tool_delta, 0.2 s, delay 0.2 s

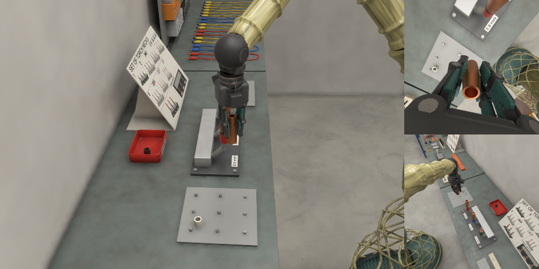R 54 643 940, 0 100 0, 98 0 21, 25. Base. Camera 879, -3 58 82, 100 5 0

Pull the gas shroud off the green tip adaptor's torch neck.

R461490606500499504475 B500500500
